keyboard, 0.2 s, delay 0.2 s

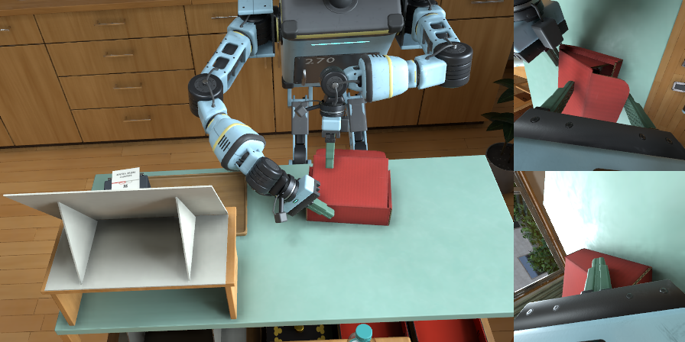R 119 1130 933, 78 62 -10, -61 79 7, 0. L 133 1071 1079, -5 91 -40, 12 40 91, 88. Base. Camera 1184, -4 72 70, 100 6 0

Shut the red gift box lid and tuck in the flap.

L> a2 f2 s12 i1
